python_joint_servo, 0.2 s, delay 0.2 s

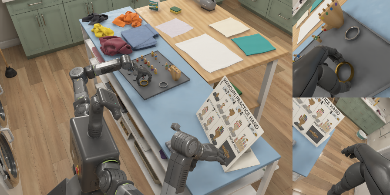R joints 154 69 -83 93 -83 110 -154, 411 -400 323, 0 0 -100, 100 0 0, 96, tips 15 -12 123, 21 106 124, 4 106 125, -13 107 122, -28 104 102. L joints 121 86 -101 98 83 -61 16, 521 493 22, 1 0 -100, -100 -3 -1, 53, tips 15 -12 124, 24 -80 125, 6 -79 125, -10 -40 63, -21 -39 57. Torso joints 144. Base. Camera -13 -940 1296, 26 69 -68, 92 -40 -5
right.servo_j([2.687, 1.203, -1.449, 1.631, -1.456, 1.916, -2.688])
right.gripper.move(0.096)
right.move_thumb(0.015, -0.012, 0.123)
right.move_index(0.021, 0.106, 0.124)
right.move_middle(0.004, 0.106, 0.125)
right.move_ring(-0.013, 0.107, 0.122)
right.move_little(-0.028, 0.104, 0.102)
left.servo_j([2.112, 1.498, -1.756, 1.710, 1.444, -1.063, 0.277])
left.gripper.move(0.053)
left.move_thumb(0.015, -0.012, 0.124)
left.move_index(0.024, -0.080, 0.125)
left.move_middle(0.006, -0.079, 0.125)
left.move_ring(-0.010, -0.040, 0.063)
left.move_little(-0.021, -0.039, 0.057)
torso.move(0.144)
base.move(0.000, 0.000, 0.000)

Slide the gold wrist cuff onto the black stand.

right.servo_j([2.677, 1.210, -1.454, 1.641, -1.457, 1.906, -2.687])
left.servo_j([2.143, 1.481, -1.740, 1.737, 1.438, -1.118, 0.319])
left.gripper.move(0.038)
left.move_thumb(0.015, -0.019, 0.123)
left.move_index(0.024, -0.075, 0.125)
left.move_middle(0.006, -0.075, 0.124)
left.move_ring(-0.010, -0.041, 0.059)
left.move_little(-0.021, -0.039, 0.055)
torso.move(0.147)
